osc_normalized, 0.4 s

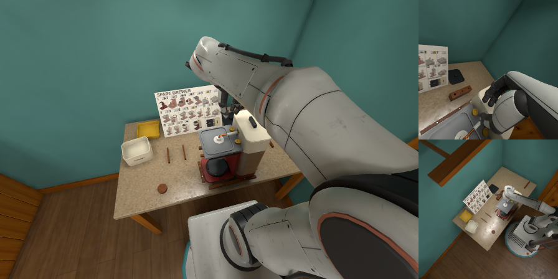R 487 -72 399, 0 -2 -100, 48 -88 1, 27, tips 22 42 176, 34 90 178, 9 90 178, -14 57 94, -30 55 85. Base. Camera 15 138 827, 62 -15 -77, -24 -97 0

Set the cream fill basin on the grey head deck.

[0.116, 0.322, 0.001, 0.004, -0.003, 0.461, 0.60, 0.000, 0.000, 0.000, 0.000, 0.000, 0.000, 0.000, 0.000, 0.000, 0.000, 0.000, 0.000, 0.000, 0.000, 0.000, 0.000, 0.000, 0.000]
